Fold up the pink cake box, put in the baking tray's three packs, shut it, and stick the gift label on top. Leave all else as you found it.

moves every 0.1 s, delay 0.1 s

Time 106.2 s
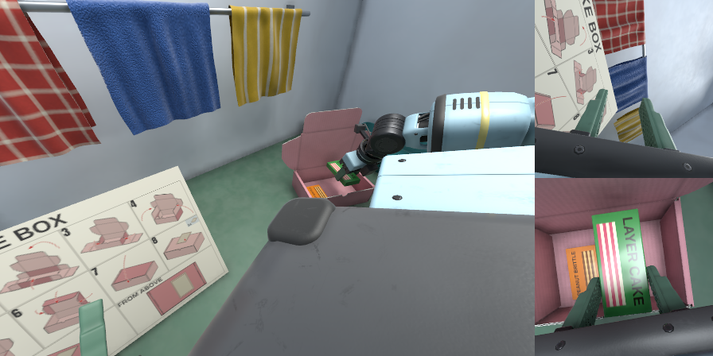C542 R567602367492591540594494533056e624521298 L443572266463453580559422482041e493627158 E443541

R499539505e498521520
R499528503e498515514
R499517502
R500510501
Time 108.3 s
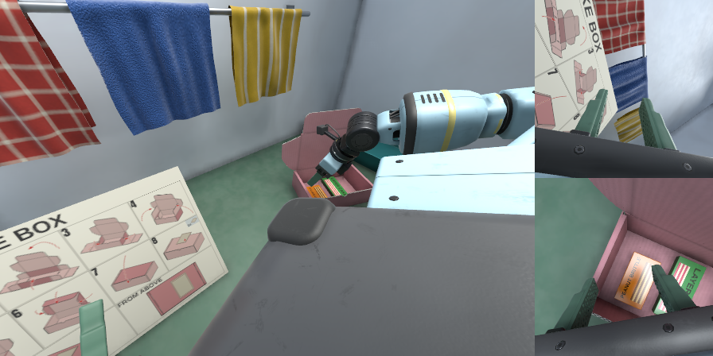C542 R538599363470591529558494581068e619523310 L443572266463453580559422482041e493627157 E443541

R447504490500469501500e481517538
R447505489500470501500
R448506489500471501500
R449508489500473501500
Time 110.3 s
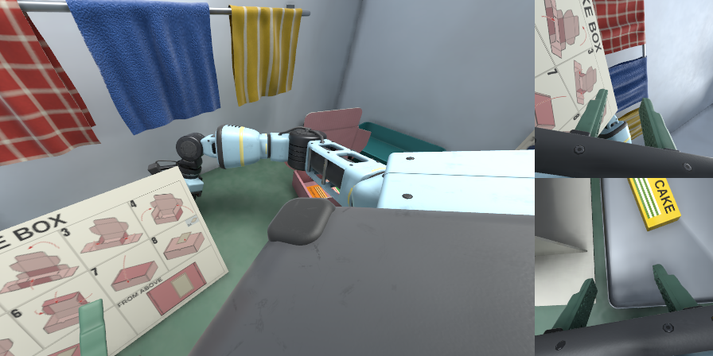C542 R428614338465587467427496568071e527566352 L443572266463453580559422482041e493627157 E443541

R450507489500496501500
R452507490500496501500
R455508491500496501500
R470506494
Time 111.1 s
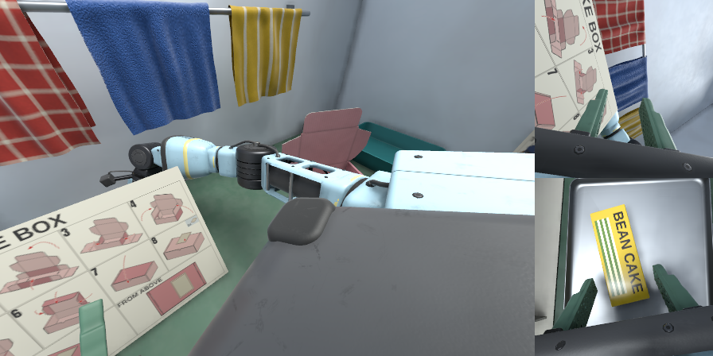C542 R401618332466587463422496562071e495566335 L443572266463453580559422482041e492627157 E443541

R499500500
hold
hold
R500505500500499500500
R500510500500498500493
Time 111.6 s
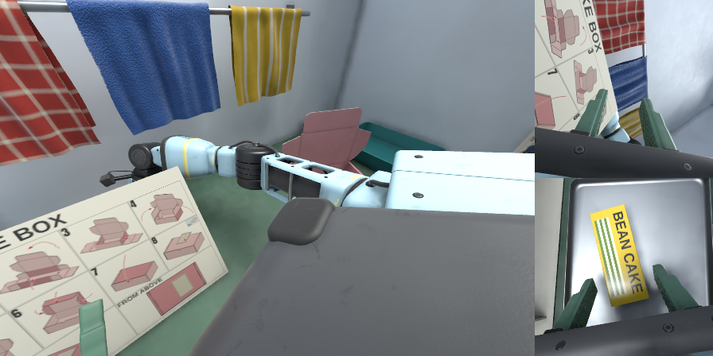C542 R401618333467587463422496562071e495566335 L443572266463453580559422482041e493627157 E443541

R500511500
R500508500
R500505500
hold
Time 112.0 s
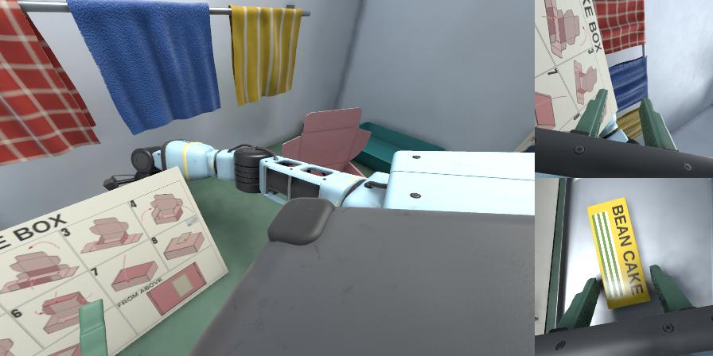C542 R401622333467587463421496561064e494568334 L443572266463453580559422482041e493627157 E443541

hold
R500500500499500499460
R500500500499500499460
R500499500500500500460
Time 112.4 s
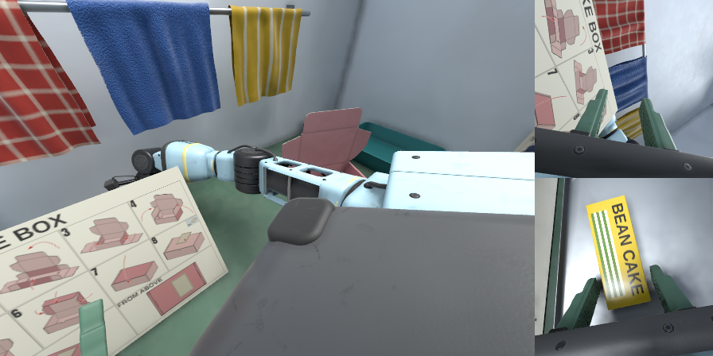C542 R401622333468587462421497561060e493568333 L443572266463453580559422482041e493627157 E443541

R500500500501500500490
R500500500500500500490
R500500500500500500490
hold
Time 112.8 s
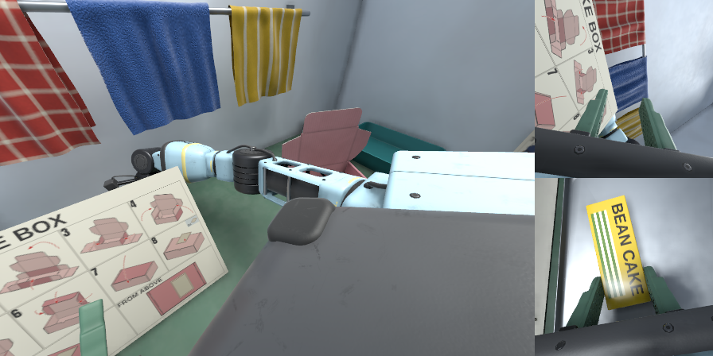C542 R401622333468587462421497561049e493568333 L443572266463453580559422482041e493627157 E443541

hold
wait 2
R503490503
R507482506500501500500
R518482507500505500500e525493523
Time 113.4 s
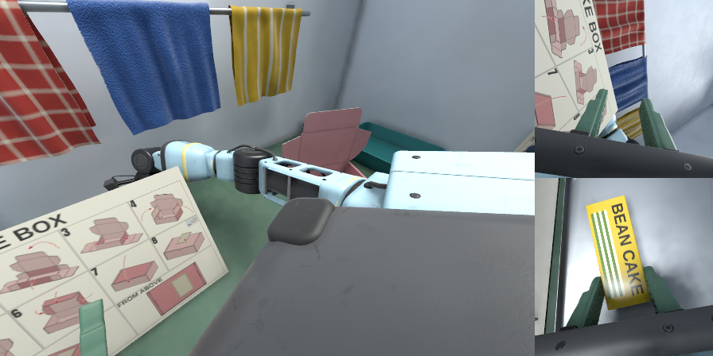C542 R402621333468587462421497561049e494568334 L444572266463453580559422482041e493627157 E443541

R530489505500508499500
R539492505500510498500
R545492506500512498500
R549492508500513499500
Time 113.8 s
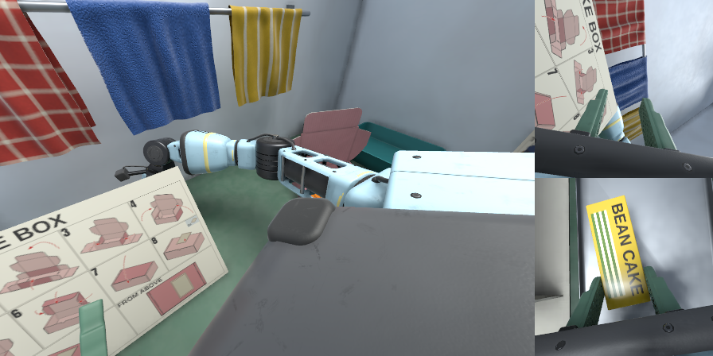C542 R413615336465588467428497569049e509566345 L443572266463453580559422482041e492627157 E443541

R551492509500513499500
R551492510500512500500
R551493511500511501500e557488512
R551494511500511501500
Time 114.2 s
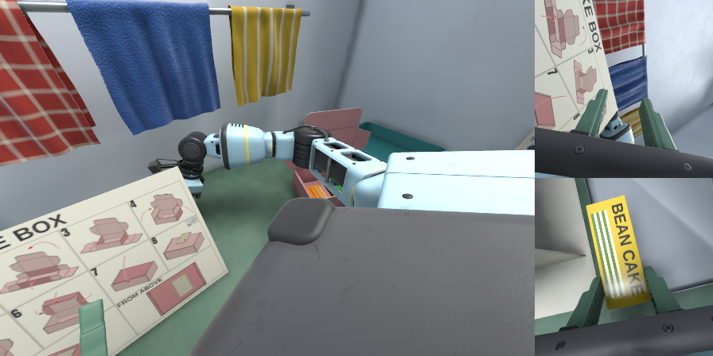C542 R434611340460588475442497582049e533564354 L443572266463453580559422482041e492627157 E443541

R551494512500512500500
R551493512500512500500
R551493511499512500500
R551493510499513500500
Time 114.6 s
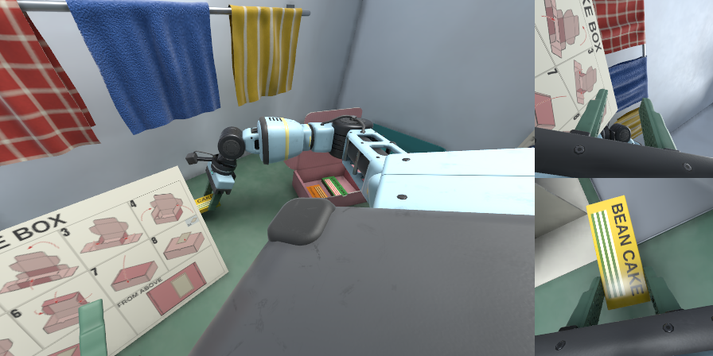C542 R457609345456588483458496591049e558558356 L444572266463453580559422482041e492627157 E443541

R551493510499514500500
R551492509499515499500
R551491507498516498500
R552491506497517498500
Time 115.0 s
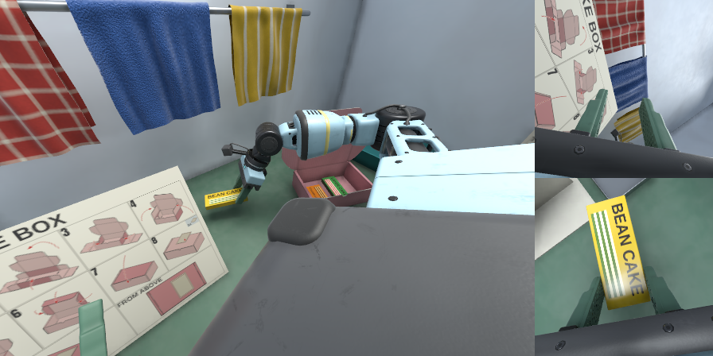C542 R479606349453588492478497597049e581549350 L444572266463453580559422482041e492627157 E443541

R552491505496518498500
R552491504495520497500e541474468
R552490503495522497500e539476464
R552490502495523497500e535477461
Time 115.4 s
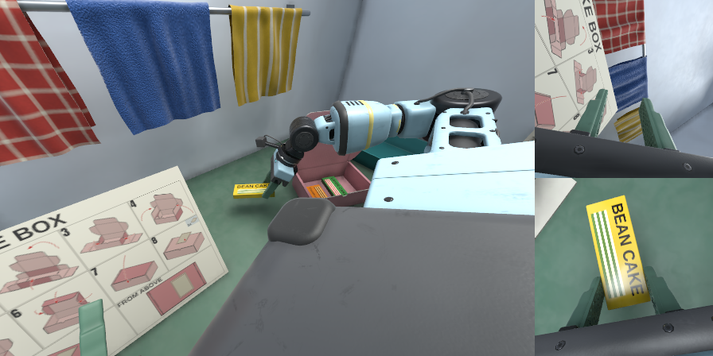C542 R501602352455589500505503600049e600537338 L443572266463453580559422482041e492627157 E443541

R553490501494524498500e533476456
R553490502494525498500e530478454
R553491503494527499500e525481453
R553493503494528499500e522482452
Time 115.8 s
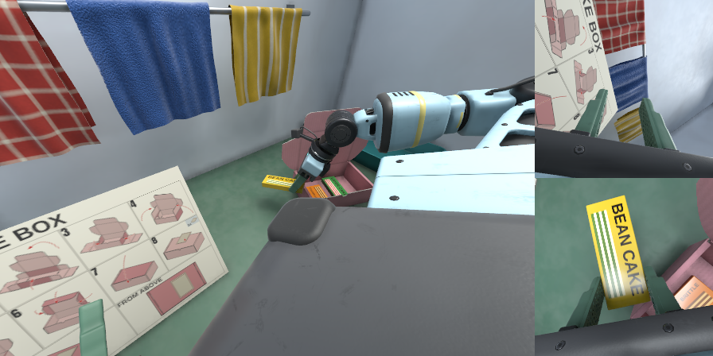C542 R524598353459591508541511591049e615527320 L443572266463453580559422482041e492627157 E443541

R553494504496530499500e517483452
R553496506498531499500e512484455
R553500510501531498500e507484461
R551504515504531496500e502484472
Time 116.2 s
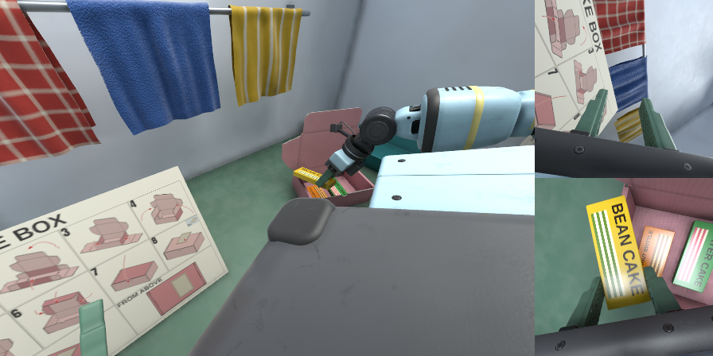C542 R547595355466592519576515563049e623520299 L443572266463453580559422482041e492627157 E443541

R547509521508531493500e498487488
R539511522509526491500e497493500
R522507513506514494500e498498503
hold
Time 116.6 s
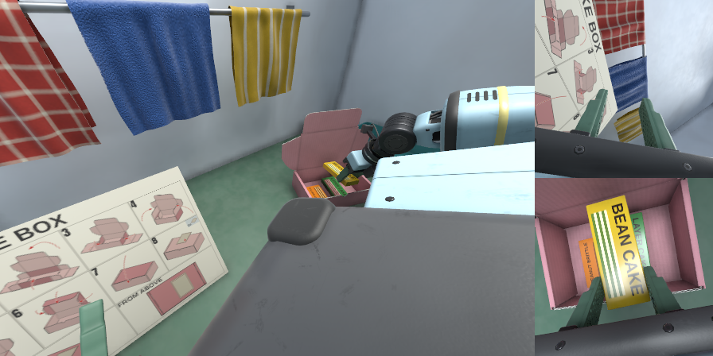C542 R567599363486592538597504525049e623515292 L443572266463453580559422482041e493627157 E443541

hold
R499500500
R499505501
R499519503502501499500
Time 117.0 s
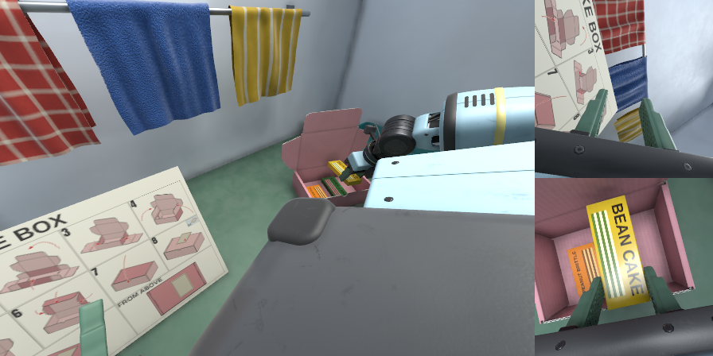C542 R569599364489591540598502522049e623515293 L443572266463453580559422482041e493627157 E443541

R499532505504501498500
R498534505505500499500
R498528504505500499500e504526511
R499520502e503521507
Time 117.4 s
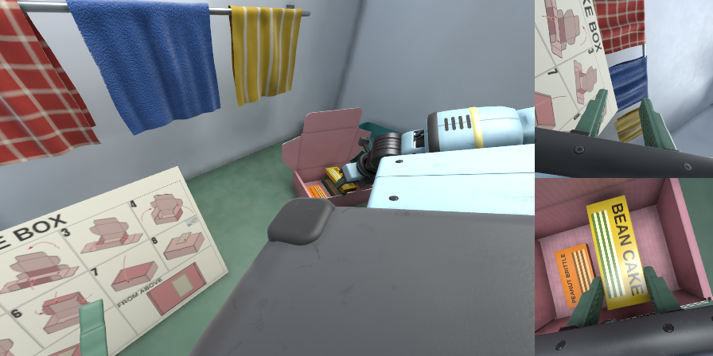C542 R569611366491589544598499521049e624521299 L443572266463453580559422482041e493627157 E443541

R499513501502500499500
R500508501
R500506500501500500511
R500503500500500500500
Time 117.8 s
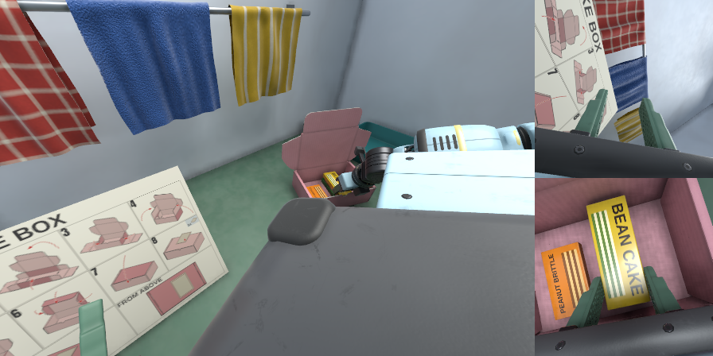C542 R568617367492588547598497521049e625528301 L444572266463453580559422482041e492627157 E443541

hold
hold
hold
hold
R501485501498500501500
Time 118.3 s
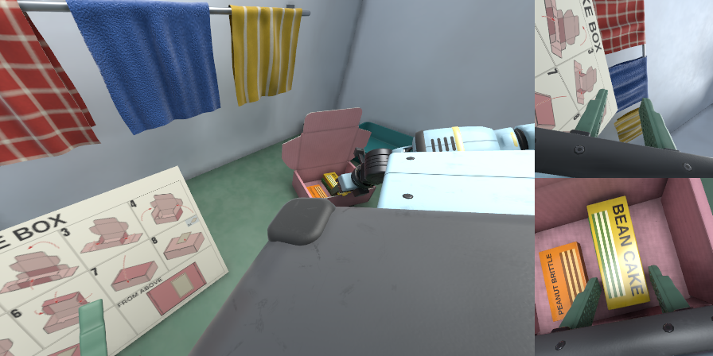C542 R568618367492588547598497521060e625528302 L444572266463453580559422482041e493627157 E443541

R503470503495500502500
R505462503493500504500e493466488
R507462506493499505497e494471486
R509465513497490503500e497482486
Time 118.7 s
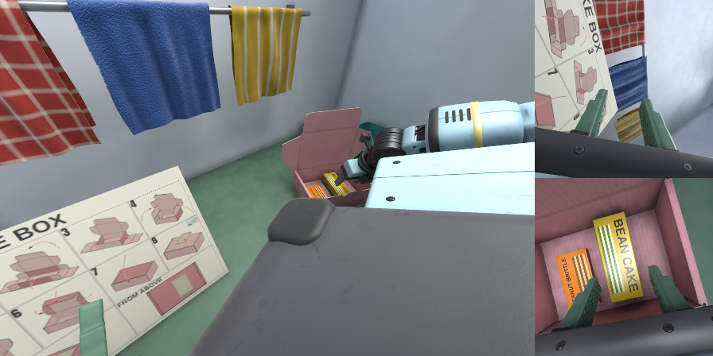C542 R570605368489591541598503521060e623518298 L444572266463453580559422482041e493627157 E443541

R510471520501481501500e503499488
R513472520503477501500e512523485
R516470514504475502500e519544479
R520467508505473502495e517549480
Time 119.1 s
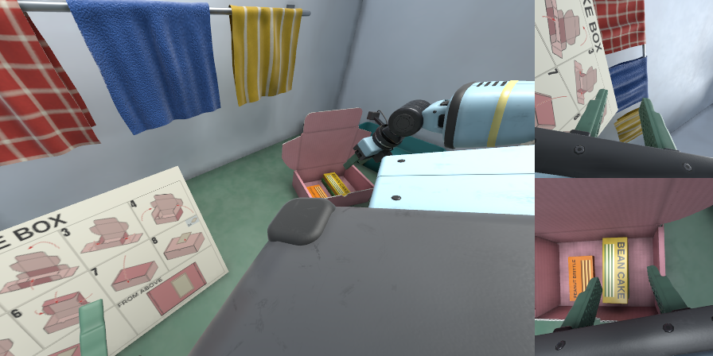C542 R575592375476590537588504547057e624518292 L444572266463453580559422482041e493627157 E443541

R524466505505473503500e510537487
R527466504505473503497e505525495
R530466506505473504500e502519505
R530469510505473505496e499516517
